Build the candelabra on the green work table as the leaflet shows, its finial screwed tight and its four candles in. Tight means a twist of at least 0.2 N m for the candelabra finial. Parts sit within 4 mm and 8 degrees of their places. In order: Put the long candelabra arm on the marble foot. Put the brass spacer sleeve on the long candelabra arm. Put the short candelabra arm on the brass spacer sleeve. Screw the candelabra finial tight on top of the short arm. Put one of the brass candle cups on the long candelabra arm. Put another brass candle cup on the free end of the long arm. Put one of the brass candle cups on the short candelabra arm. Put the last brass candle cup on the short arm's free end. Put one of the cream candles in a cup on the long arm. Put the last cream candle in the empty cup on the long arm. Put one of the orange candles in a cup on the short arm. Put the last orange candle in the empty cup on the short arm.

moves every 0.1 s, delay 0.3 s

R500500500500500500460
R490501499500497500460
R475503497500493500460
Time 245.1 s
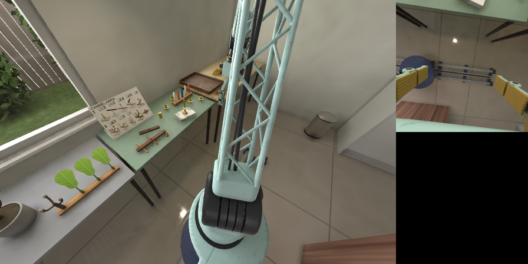C547 R550624447500600500560500580176e535460361

R462507495500489500500
R455514494500487500460
R452519494500486500460
R451521494500486501460
R452520494500486502460
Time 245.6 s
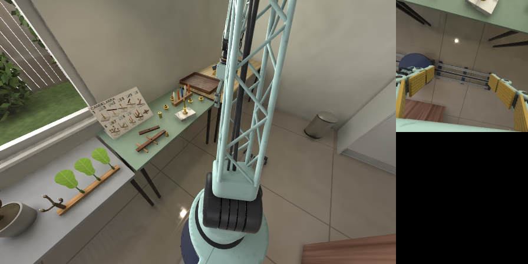C547 R538626445501600500549500587143e530460361

R452520493500486502460
R452521494500486502460
R452522493500486502473
R452522493500486502500
R452521494500486502500
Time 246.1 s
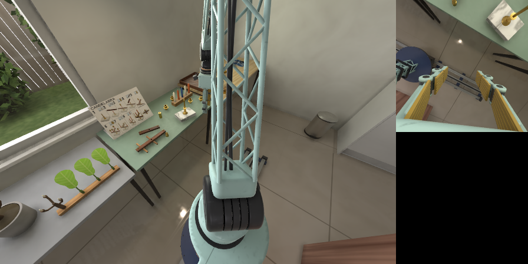C547 R511638442502600500524500597075e517462365

R452521494500486502500
R452522494500486502500
R452521493500485502500
R452522495500485502500
R452521494500486502500
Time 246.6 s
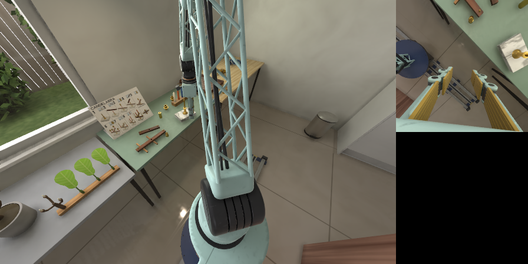C547 R485650438502600500498500600056e501468372

R452522494500486502500
R452521494500486502500
R452522495500486503500
R452522494500486503500
R452521494500486502500
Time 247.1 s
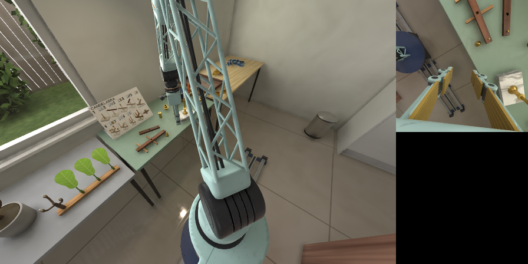C547 R459662434502600500470501595056e482476377

R451522494500486502500
R451522495501486502500
R453523494501486502500
R453524494500486502500
R454526495500486503500
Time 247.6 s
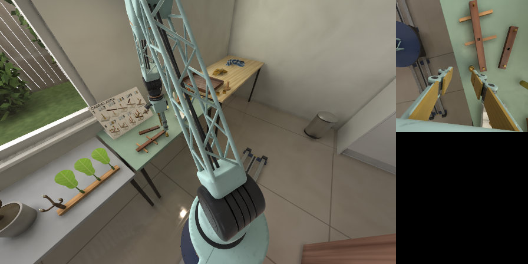C547 R432674431502600499446502584056e463486380

R455529496500486503500
R464528496501489502500
R475526497501493502500
R488519499
R496512500500499503500
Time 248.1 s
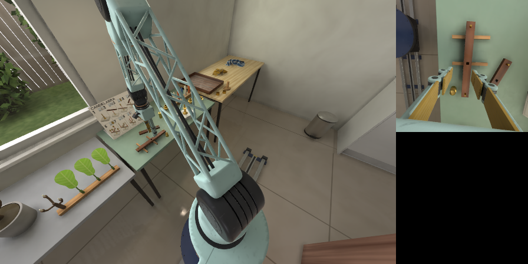C547 R406690427502600499424502565056e441503382

R499505501
hold
hold
hold
R501513499
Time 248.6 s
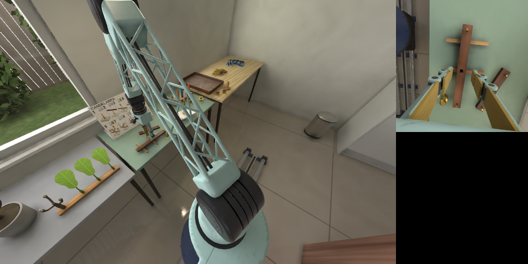C547 R403696427500600500422500563056e438507384

R501526499
R501527500
R500517500501499500500
R500508500
hold
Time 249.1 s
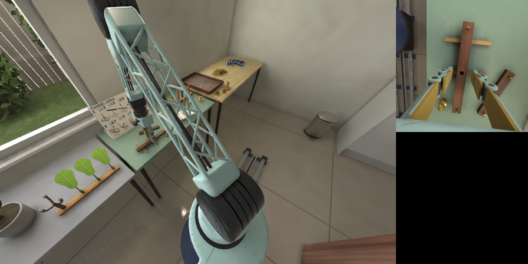C547 R403704427500600499422501563056e436513387

hold
hold
R500500500500500500460
R500500500500500500460
R500500500500500500460
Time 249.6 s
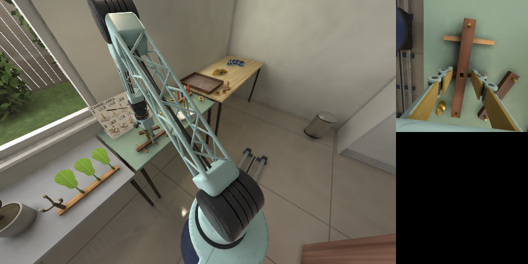C547 R403706427500600500422500562056e435515387

R500500500500500500460
R500500500500500500469
R500500500
hold
hold
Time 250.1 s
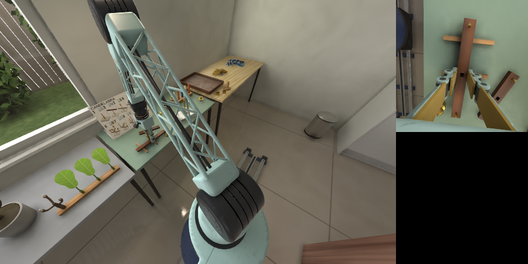C547 R403706427500600500422500562029e435515387

R501482501500501500500
R504465503
R514456510499502500500
R523459519499502499500
R532464526499502499500
R536469529499503499500
R538476532499503499500
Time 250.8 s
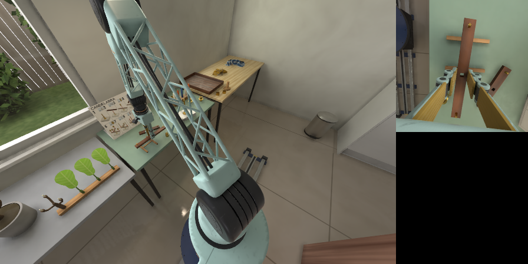C547 R407692430499600501423499564029e444502384

R540478533500503499500
R539480535501503499500
R538480535501503499500
R536480537
R535480539501502499500
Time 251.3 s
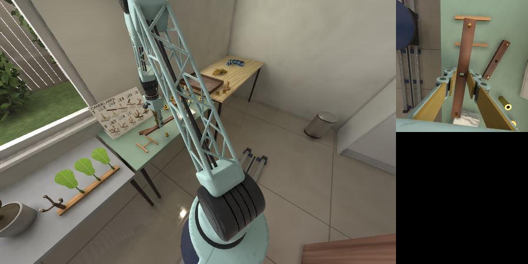C547 R427676447499600499427500568029e463495389

R532481541501503499500
R530480542501503499500
R528480544501503499500
R526481545501503499500
R523481546501503499500
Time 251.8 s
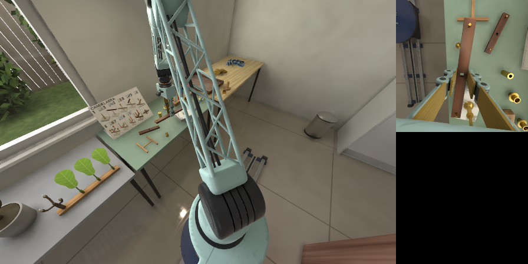C547 R446665468499600499430500571029e477494395

R522482546
R522484549502502499500
R521487548502503499500
R519496543
R515505535502501500500
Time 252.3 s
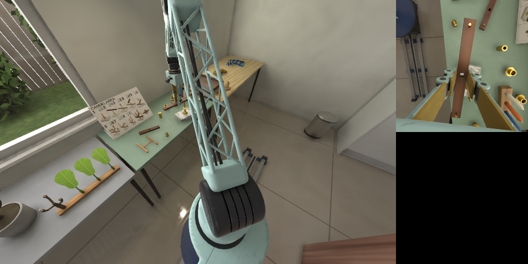C547 R459654493499600498433501574029e487501404

R508509521503501500500
R502507507
R499504500
R499504499
R499503499
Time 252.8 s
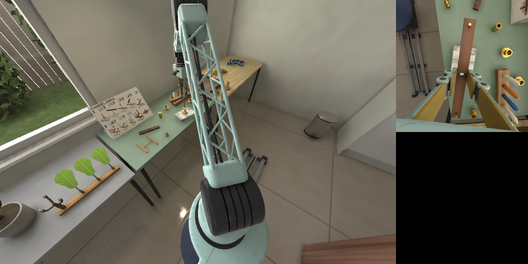C547 R467654511499600498436501577029e491511412

hold
hold
hold
R500505500
R500511500
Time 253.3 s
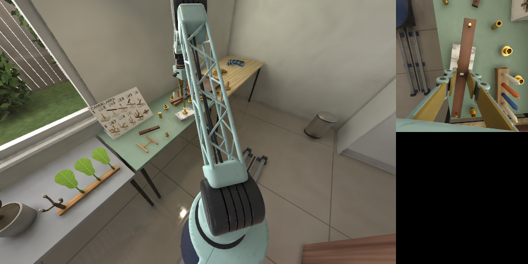C547 R467656511500600500436500577029e490510412

R500514500
R500514500
R500517500
R500521500
R500526500
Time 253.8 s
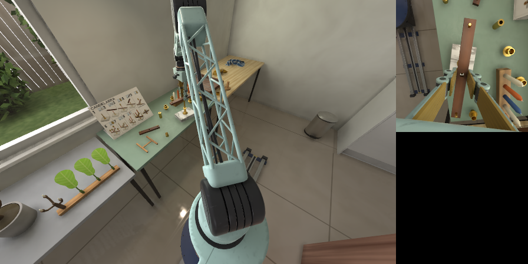C547 R467661511500600500436500577029e490513414

R500530500
R500533500
R500532501
R500525500
R500517500
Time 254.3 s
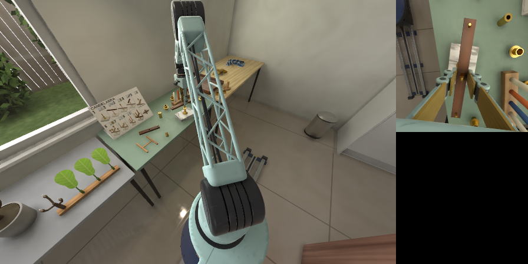C547 R467674511500600500436500577029e489520417

R500507500
hold
hold
hold
hold
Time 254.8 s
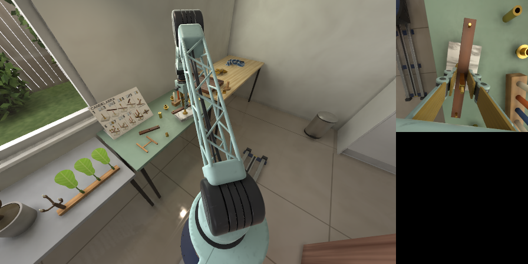C547 R467684511500600500436500577029e488526421

R500501500500500500526
hold
hold
hold
hold
hold
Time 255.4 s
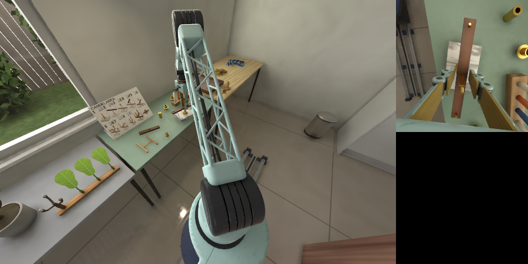C547 R467684511500600500436500577055e488526421

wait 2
R500484500
R500467500
R500453499
R497453499
R483466491
R467483483
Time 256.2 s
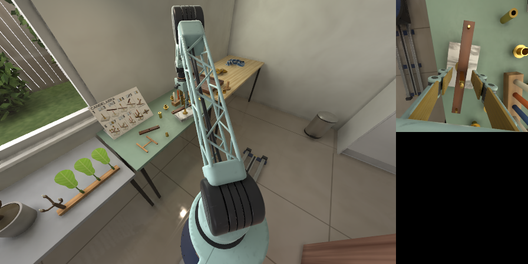C547 R467677511500600501436499577056e489522419

R457502479
R456512479
R454518483
R453519486
R452519493
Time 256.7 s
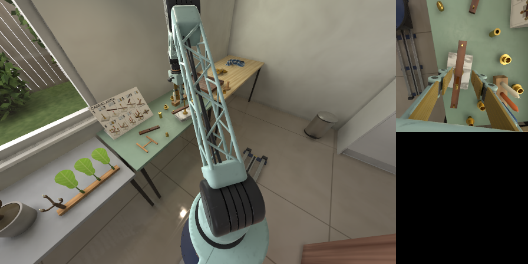C547 R455663505500600501436499577056e483512411

R452519499
R453519506
R453519511
R456523513
R460527512
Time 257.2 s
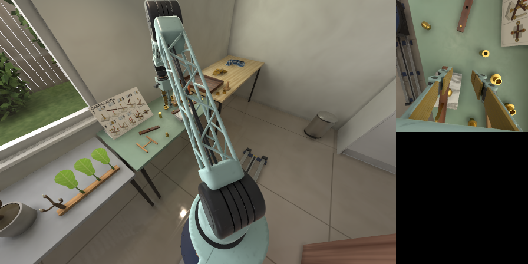C547 R429673499501600500436501577056e466520410

R471527509
R484524506
R494516503
R499509501
R500503500
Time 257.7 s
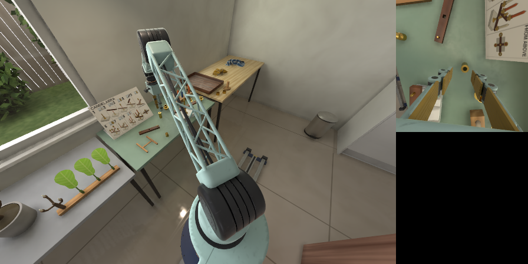C547 R406687504502600499436502577056e451544415

hold
hold
hold
R501514499
R502527499
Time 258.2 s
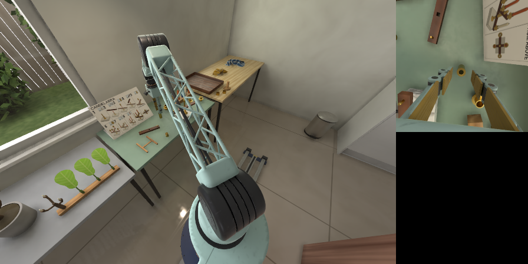C547 R405691505500600500436500577056e451544415

R501529499
R500518500
R500508500
hold
hold
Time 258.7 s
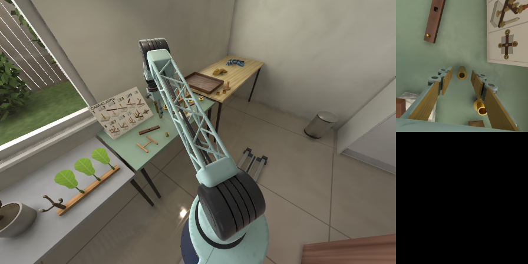C547 R406700504500600500436500577056e451549417

R500500500
hold
hold
R500499500500500500460
R500500500500500500460
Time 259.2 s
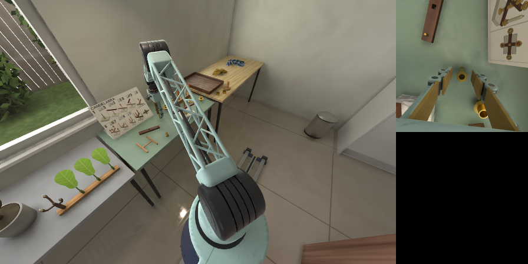C547 R406702504500600500436500577056e450551418

R500500500500500500460
hold
R500500500500500500460
R500500500500500500467
R500500500
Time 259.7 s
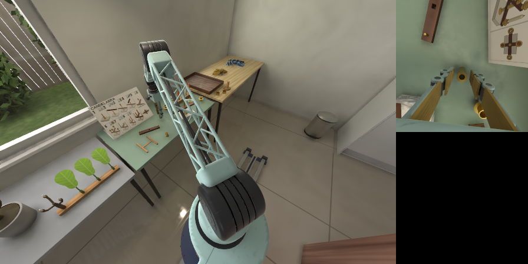C547 R406702504500600500436500577033e450551417

hold
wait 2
R502484500
R506467501
R517455502
R528457503
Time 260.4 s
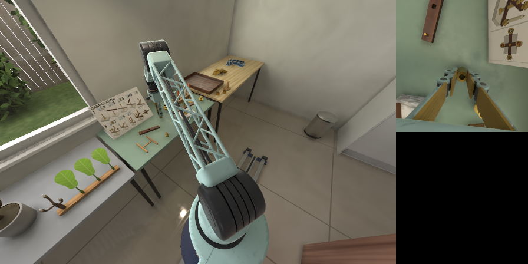C547 R406700504500600500436500577026e451549417

R536460503
R539461503
R540464504
R541464505
R542465505
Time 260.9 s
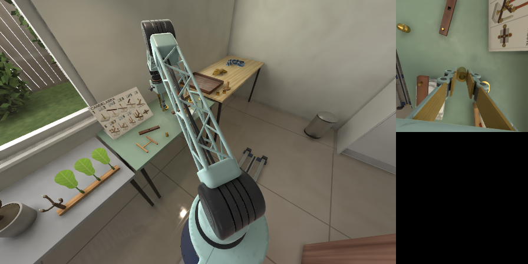C547 R421677506499600501436498577026e462529414

R542466504
R542467504
R543467505
R544468505
R544471504
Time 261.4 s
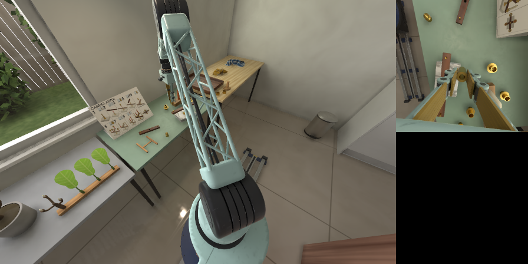C547 R444659508499600501436498577026e477514411

R540481504
R532492503
R519500503
R507502501
R500503500
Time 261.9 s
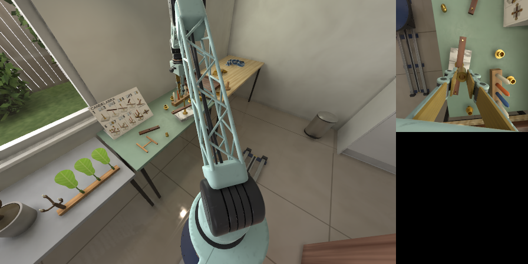C547 R465647510499600500436499577026e491506409

R499504500
hold
hold
hold
R500504500
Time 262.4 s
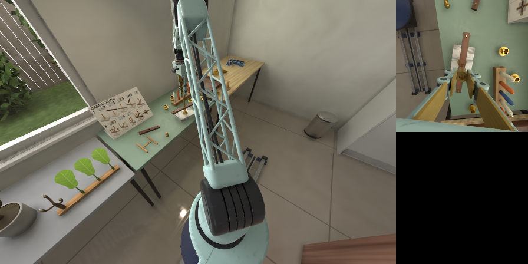C547 R467648511500600500436500577026e491507409

R500510500
R500513500
R500512500
R500512500
R500514500
R500521500
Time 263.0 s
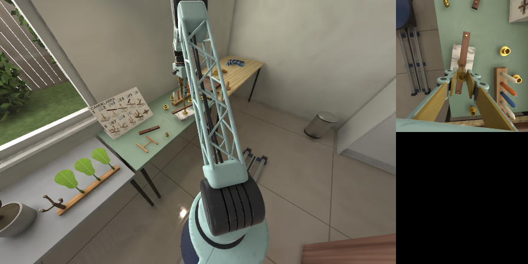C547 R467653511500600500436500577026e491510411

R500527500
R500531500
R500528499
R500521499
R500514500
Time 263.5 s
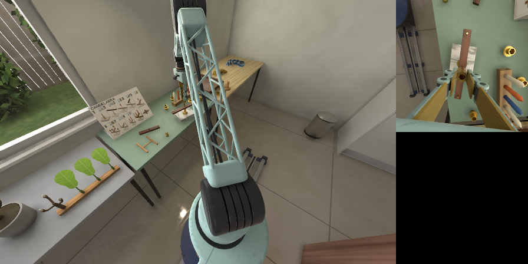C547 R467664511500600500436500577026e490516415

R500506500
hold
hold
R500501500499500500527
hold
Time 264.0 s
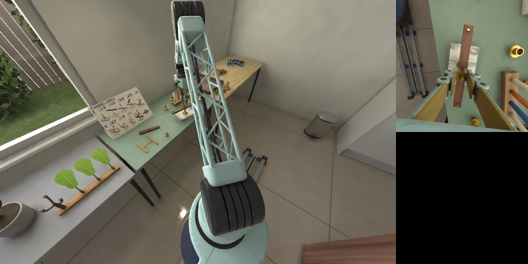C547 R467673511500600500436500577026e489519417

hold
R500501500
hold
hold
hold
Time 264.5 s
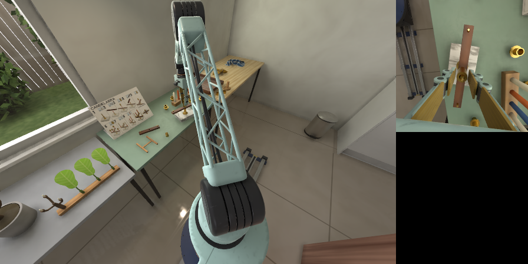C547 R467673510500600500436500577044e489520417

hold
R499483500
R496468498500501500500
R481471487500502500500
R465490477500502500500
R456505472500503499500
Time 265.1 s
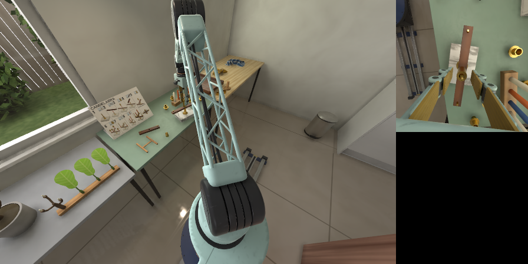C547 R467666510500600500436500577054e489516415

R456510471500503499500
R456515472499503500500
R457516472
R458516472499502501500
R457517471499503501500
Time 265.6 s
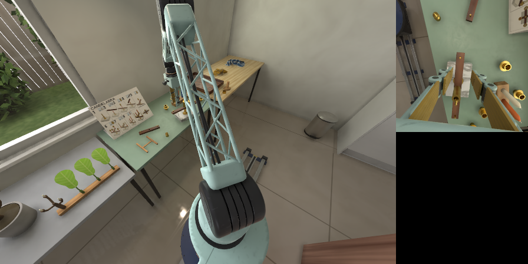C547 R445668496501600501440500580054e476511407

R457517471499503501500
R458517472500503501500
R458518472500503501500
R457518472499502501500
R458519472499502501500
